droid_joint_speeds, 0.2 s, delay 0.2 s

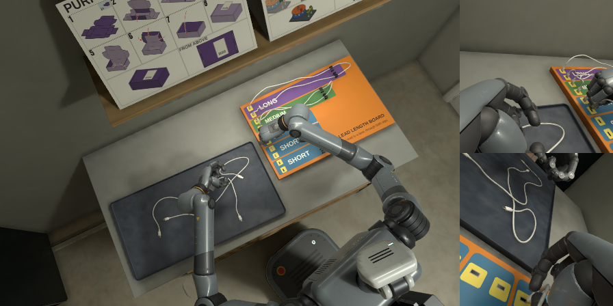R joints 29 33 -20 93 65 -71 -42, 619 -154 43, 12 5 -99, 37 92 9, 0, tips 15 33 107, 24 49 110, 6 45 64, -14 43 56. L joints 37 49 -35 97 90 -55 34, 598 78 115, -35 -68 -64, -93 32 17, 9, tips 17 -28 107, 26 -65 109, 6 -44 75, -13 -40 67. Torso joints 648. Base. Camera 286 218 1508, 25 -14 -96, -63 -77 -5

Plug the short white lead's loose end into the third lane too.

[0.01, 0.00, 0.00, -0.01, 0.01, 0.00, -0.01, 1.00, 0.000, -0.005, 0.005, 0.000, 0.005, 0.009, 0.000, 0.000, 0.000, 0.000, 0.000, 0.000, 0.00, 0.01, 0.00, 0.01, 0.00, 0.00, 0.01, 0.90, 0.000, 0.000, 0.000, 0.000, 0.000, 0.000, 0.000, 0.000, 0.000, 0.000, 0.000, 0.000, 0.000, 0.000, 0.000, 0.00]
